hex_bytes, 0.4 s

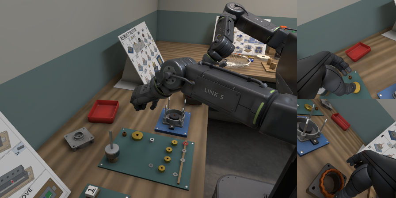R 209 400 796, 0 100 0, -100 0 9, 81, tips 13 -10 103, 18 89 104, 3 90 105, -11 90 102, -24 88 86. L 0 337 522, 9 93 36, 96 1 -27, 24, tips 13 -21 104, 20 -58 106, 5 -58 105, -8 -34 56, -18 -33 50. Base. Camera 482, 1 51 86, 100 -2 0

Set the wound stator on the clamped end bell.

8227E284A7FD7F07C20008008008008008008008008008008008008008008008004A15A767784AB0573FC458007EE7FF7FF8337FE8008298018008007F27FE8007F2800800800
